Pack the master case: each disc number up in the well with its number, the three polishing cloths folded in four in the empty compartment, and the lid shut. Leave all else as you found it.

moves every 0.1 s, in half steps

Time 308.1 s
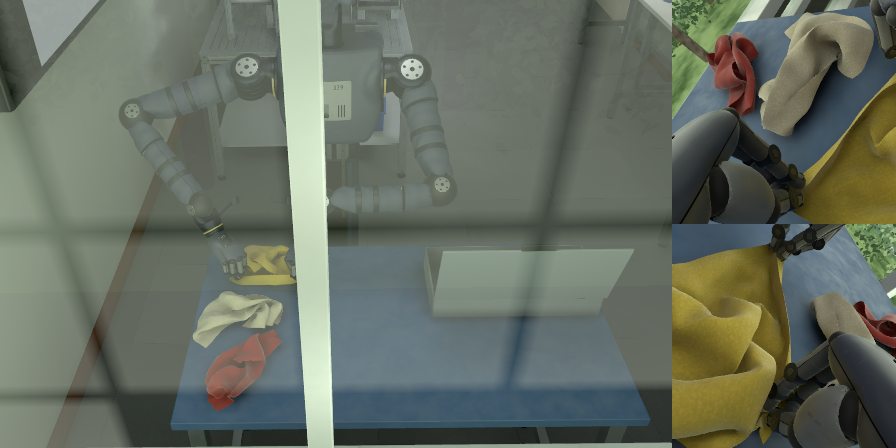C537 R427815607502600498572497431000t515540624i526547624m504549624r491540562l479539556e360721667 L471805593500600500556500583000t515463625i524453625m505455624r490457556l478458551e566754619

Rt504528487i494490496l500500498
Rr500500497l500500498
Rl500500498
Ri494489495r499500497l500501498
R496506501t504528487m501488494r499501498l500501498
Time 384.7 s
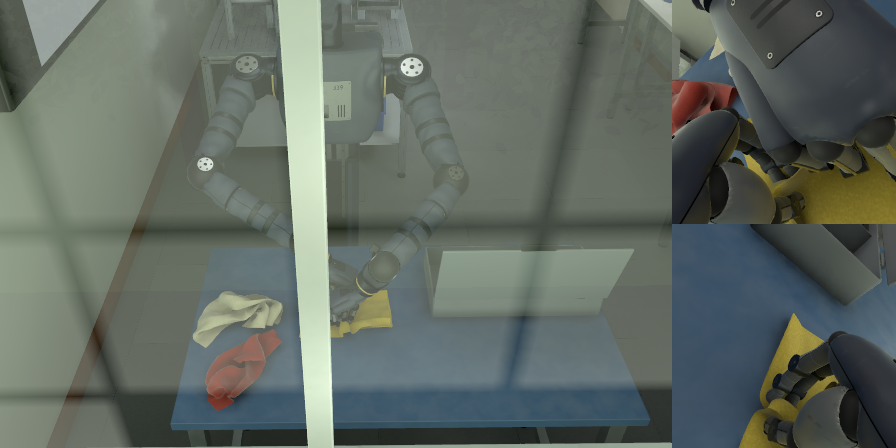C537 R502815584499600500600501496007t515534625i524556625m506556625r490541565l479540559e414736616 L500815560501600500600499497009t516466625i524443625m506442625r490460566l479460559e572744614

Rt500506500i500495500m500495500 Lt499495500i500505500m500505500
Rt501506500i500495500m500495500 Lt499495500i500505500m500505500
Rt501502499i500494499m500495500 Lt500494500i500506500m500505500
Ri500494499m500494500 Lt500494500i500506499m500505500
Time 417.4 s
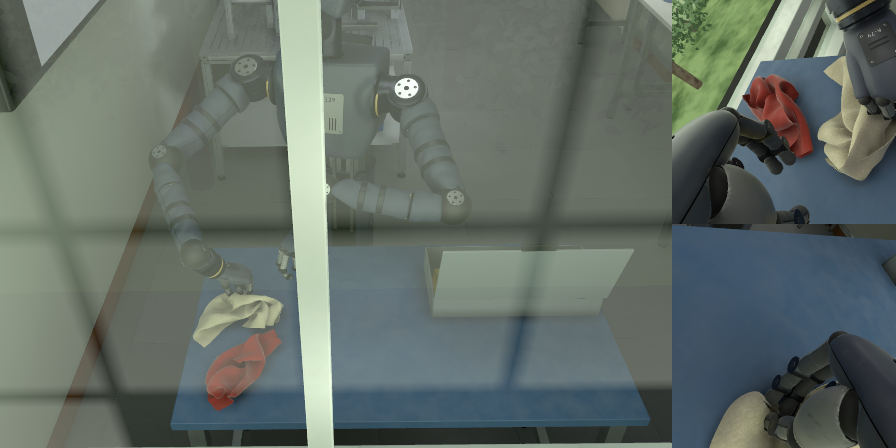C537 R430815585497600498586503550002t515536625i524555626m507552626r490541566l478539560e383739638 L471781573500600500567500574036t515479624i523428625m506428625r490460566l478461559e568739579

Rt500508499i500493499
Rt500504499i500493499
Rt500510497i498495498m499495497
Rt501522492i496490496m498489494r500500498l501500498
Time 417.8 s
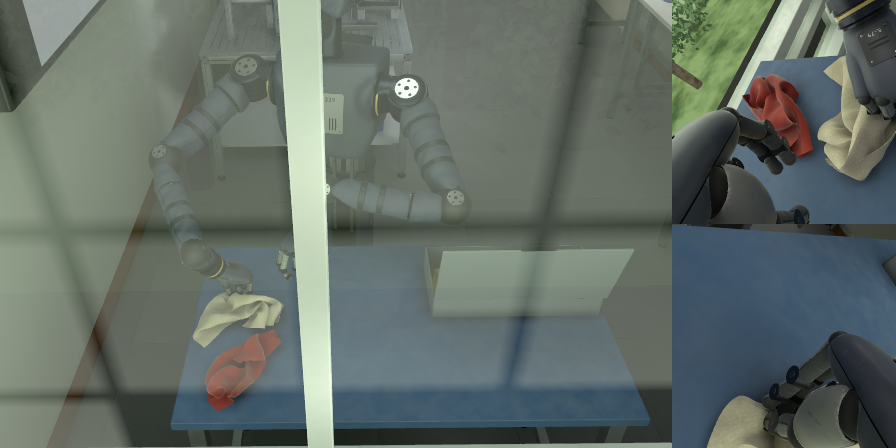C537 R430815585497600498586503550000t515536626i525550626m507551626r490541566l478539560e383739638 L471781573500600500567500574036t515479624i523428625m506428625r490460566l478461559e568739579

Rt503532486i495487494m497484491r500500497
Rt504535485i496486494m498483491l501500497
Rr500500497
Rr500500497l501500497
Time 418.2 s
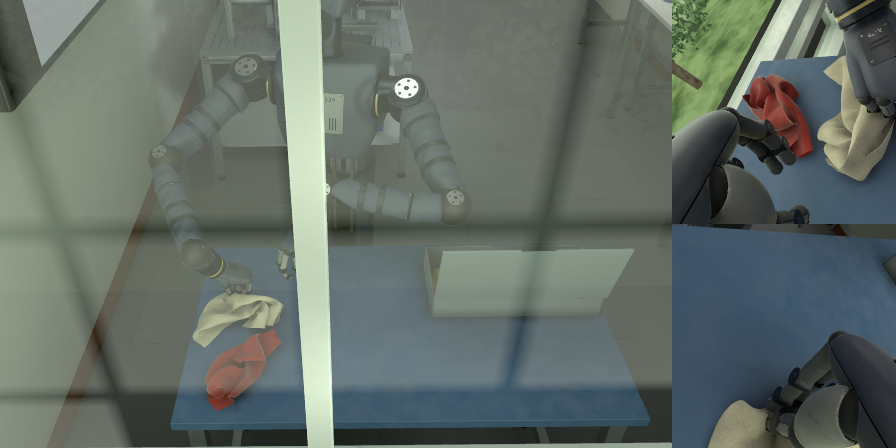C537 R429815585497600498586503550000t514537626i521550625m506546625r490540563l479539557e383739638 L471781573500600500567500574036t515479624i523428625m506428625r490460566l478461559e568739579

hold
Rt504535484i498485493r500500497l500500498
R498508501l500500498
Rr500501497l500500498
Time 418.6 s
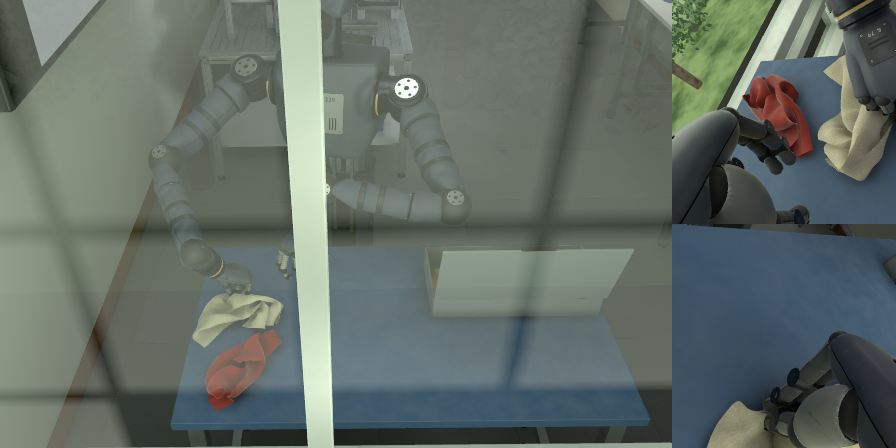C537 R429815585497600498586504550000t515536626i524547625m506545624r490540559l479539554e383739638 L471781573500600500567500574036t515479624i523428625m506428625r490460566l478461559e568739580

Ri495488494l500501498
Rl500501498
Rr500501499
Ri494491496l500501499
Rr499501499
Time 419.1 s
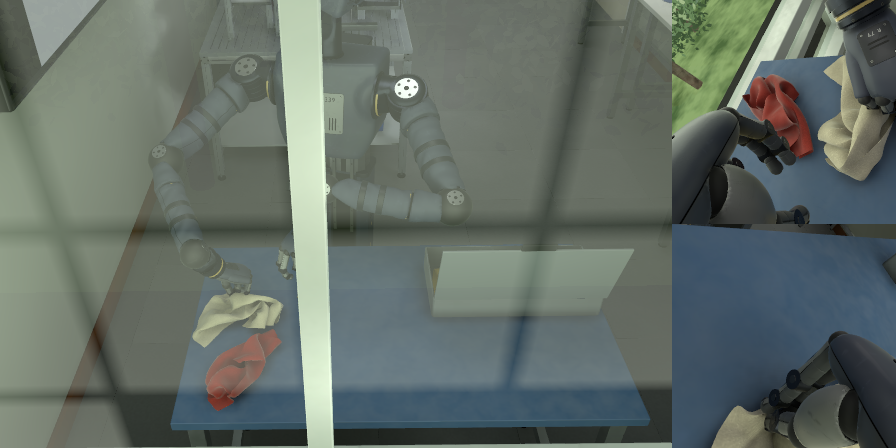C537 R429815585497600498586504550000t515537626i524546624m506545624r490542557l478541552e383739638 L471781573500600500567500574036t515479624i523428625m506428625r490460566l478461559e568739579

Ri496489495r499501499l500501499
Ri500487494
hold
hold
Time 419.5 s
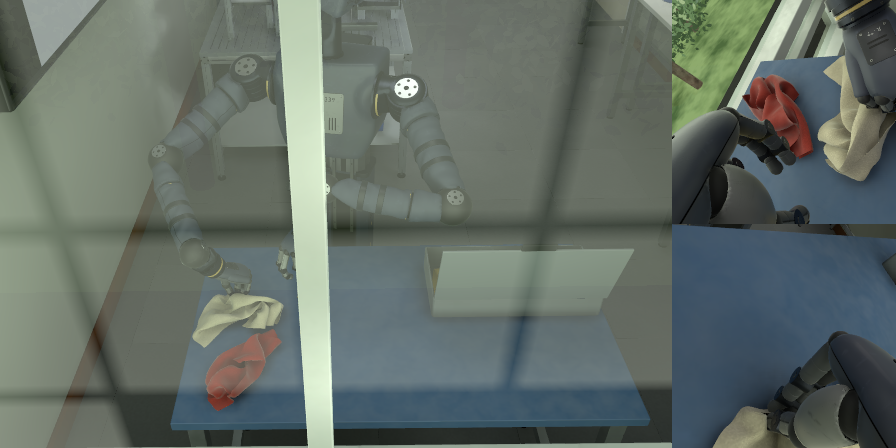C537 R429814585497600498586504550000t514538625i519549625m505541622r490542556l478542551e383739638 L471781573500600500567500574036t515479624i523428625m506428625r490460566l478461559e568739579

Rr500501500
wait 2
R499506502502502499500
R499504502
R498498501501502498500 L498500499
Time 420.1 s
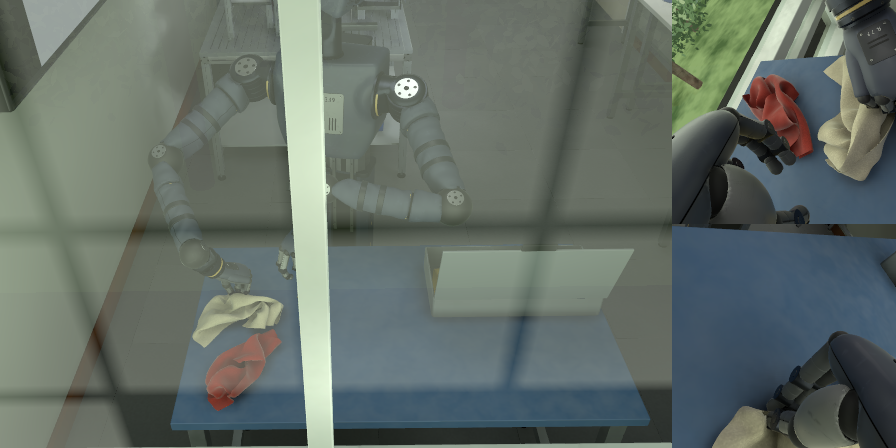C537 R429814585497600498587503550000t514538625i519549625m505540622r490543556l478542551e383739638 L471781573500600500567500574036t515479624i523428625m506428625r490460566l478461559e568739580

R499492502501504498500 L497500497
R497486505501508498500 L497500497
R497480505501512498500 L498500499500498500500
R496478507501516498500 L496500499
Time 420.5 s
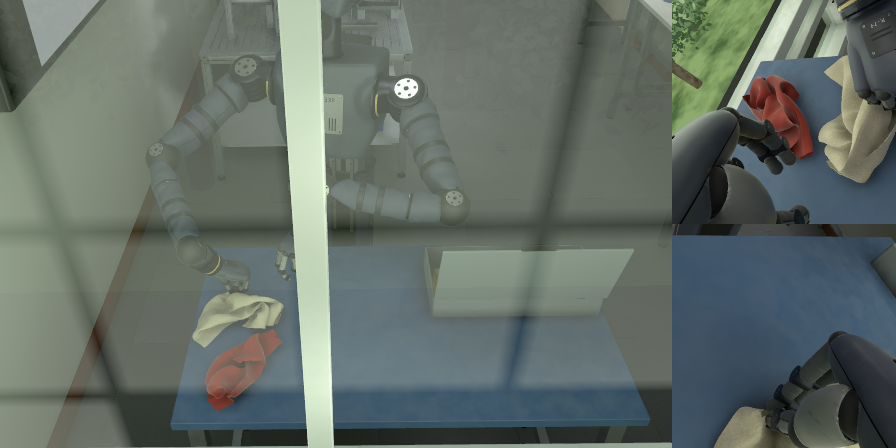C537 R429812586499600500589501545000t515539625i519550625m505541622r490543556l478542551e381739640 L470781572500600500567500575036t515479624i523428625m506428625r490460566l478461559e567739579

R497478509501520498500 L495500497
R494480514500526500500 L494500493
R492480515500530500500 L491502492500498500500
R491480517499532498500e468484539 L488502489500496500500
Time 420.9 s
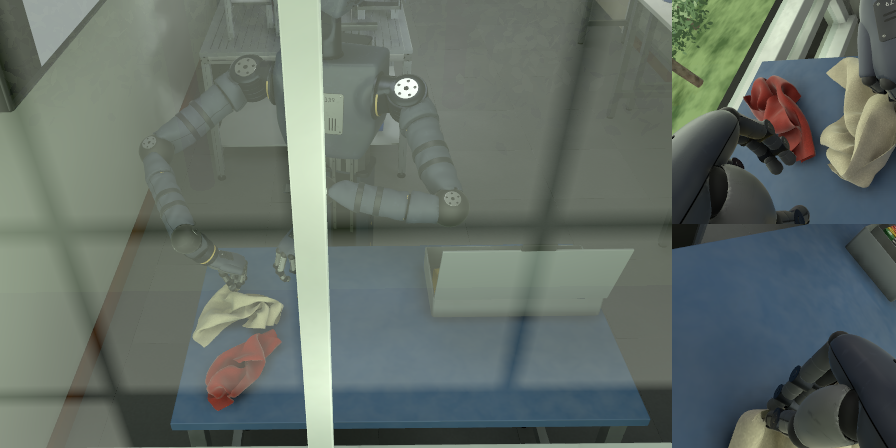C537 R428807588499600500596501528000t515539625i519550625m505540622r490543556l478542551e375737647 L469781571500600500566500575036t515479624i523428625m506428625r490460566l478461559e566740579

R491480517499534498500 L485504486500496500500
R488482516500534500500 L484504482500496500500
R488484514500534500500 L484504480500496500500
R488488514502536499500 L484504480500496500500
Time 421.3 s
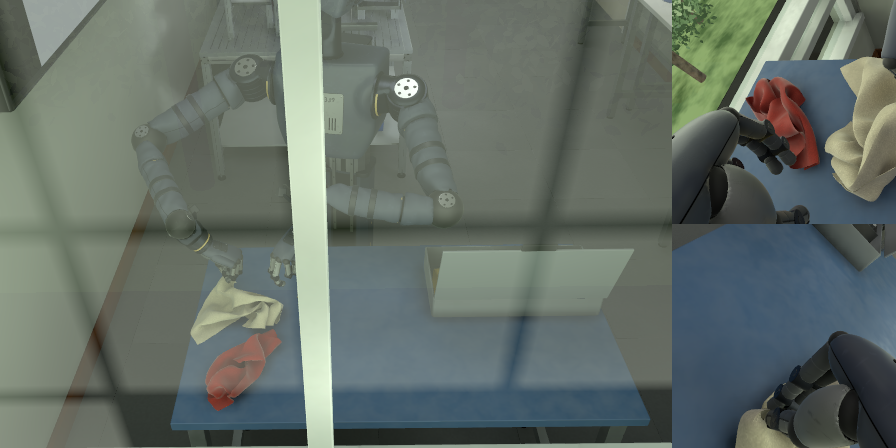C537 R426804591500600500600500506000t515539625i519550625m505540622r490543556l478542551e369733656 L466782568500600500564500577036t515479624i523428625m506428625r490460566l478461559e562740578

R486492515502536499500 L482504480500496500500
R483494513500536500500 L482504480500496500500
R483494512498536501500 L481506479500496500500
R483494512499536498500 L483506478498496501500
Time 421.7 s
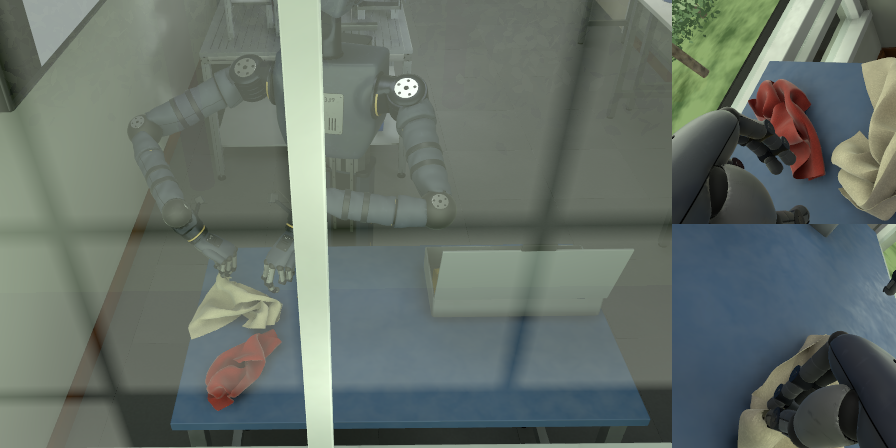C537 R422802594500600500597500476000t515539625i519551626m505540622r490543556l478542551e364731665 L462783563501600501561499579036t515479624i523428625m506428625r490460566l478461559e558741578

R483496512499536498500 L484504480498496501500
R483496512500536500500 L484504480500494500500
R483496512500534500500e487478533 L482504480
R484496511500530500500i500483493 L485504484500496500500
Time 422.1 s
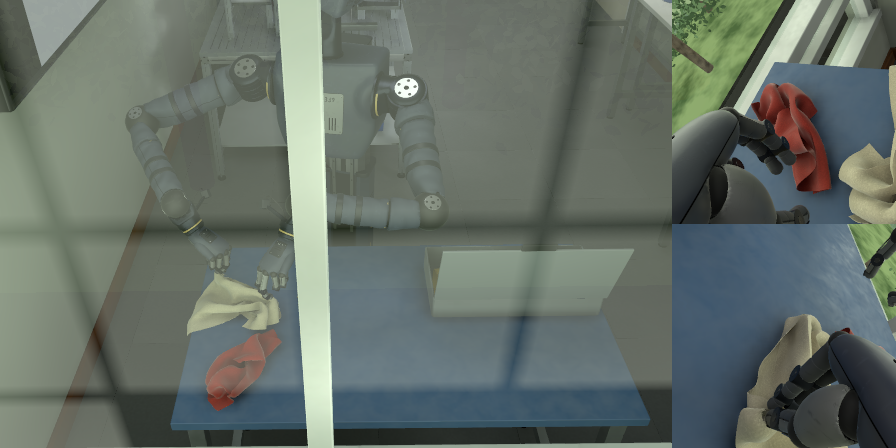C537 R418801597500600500587500451000t516539625i519551626m505540622r490543556l478542551e361728673 L458784558501600500559499581036t515479624i523428625m506428625r490460566l478461559e553741577

R488496508500526500500 L488504487
R492498507500520500500 L493502490
R493498504500512500500m499494496 L495500491499498502500
R499500502500506500500
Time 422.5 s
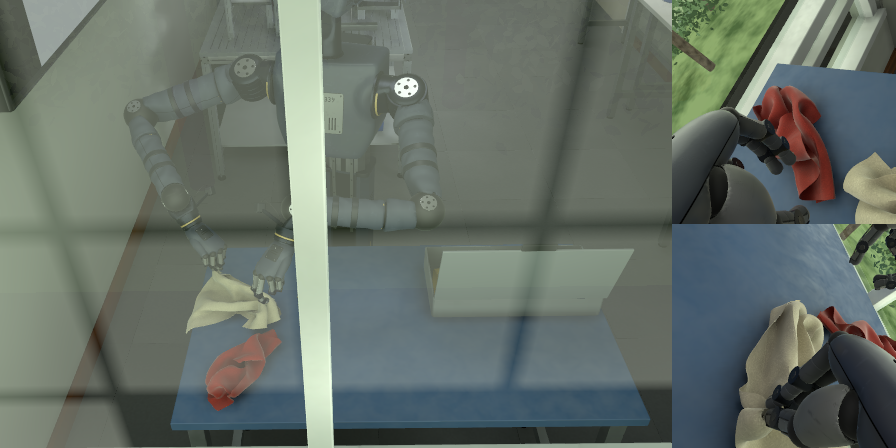C537 R416800598501600500579499438000t516540625i521551626m505540622r490543556l478542551e360726677 L456784556500600500557500582036t515479624i523428625m506428625r490460566l478461559e551741577

R500500500 L500502500500498500500
hold
hold
hold
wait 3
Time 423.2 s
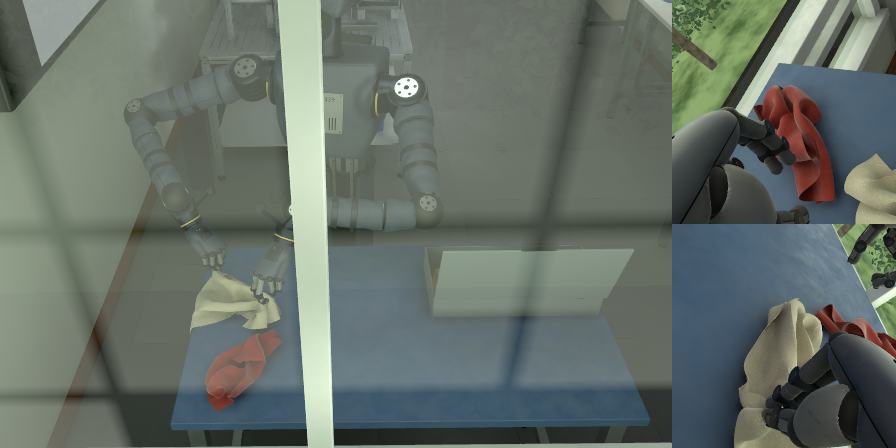C537 R416800598500600500578500438000t516540625i521551626m505540622r490543556l478542551e360726677 L456784556500600500556500583036t515479624i523428625m506428625r490460566l478461559e551741577

L494500502500506500500t500504500i500496500m500496500
R499500502498502499500 L486502502500512500500
R499500502494504495500 L480506502500516500500
R499500502492504494500 L473508502500522500500e488490493
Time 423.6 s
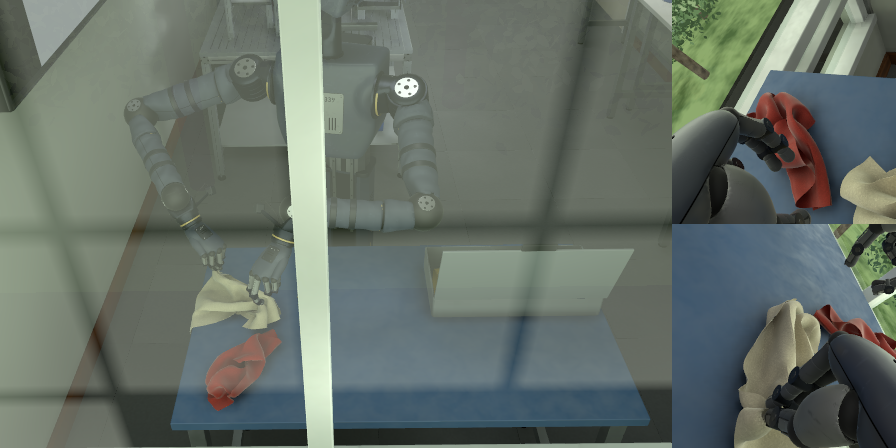C537 R416800598502600498577497436000t516540625i521551626m505540622r490543556l478542551e360726679 L453785556500600500563500578043t515482624i523424625m506424625r490460566l478461559e550741577

R501500504491506492500 L466508504500528500500
R501500504491506490500 L459510504500532500500
R499500502488506489500 L456512507501534502500
R499500502488506489500 L454514508501534502500
